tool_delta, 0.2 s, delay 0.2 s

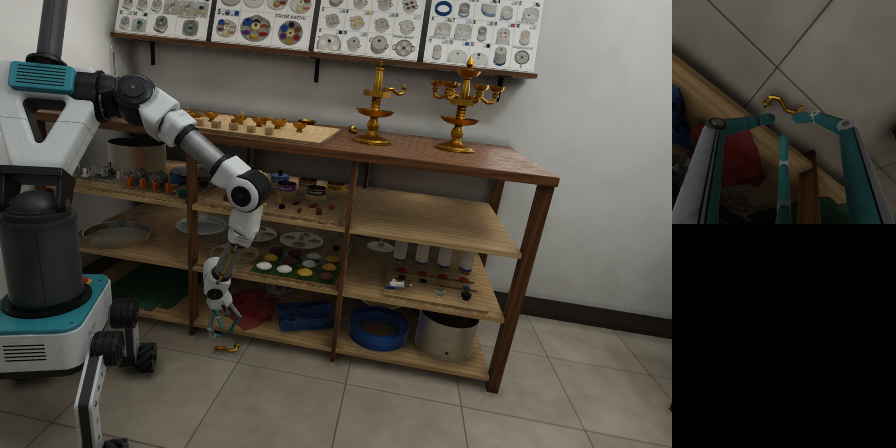R -323 909 1326, 2 95 30, -100 3 -5, 32, tips 0 -22 199, 19 11 200, -19 11 200. Base. Camera 1016, 3 33 94, 100 -10 0

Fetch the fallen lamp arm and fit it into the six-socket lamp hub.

R505496518494509424501t500500500i500500500m500500500 B500500500
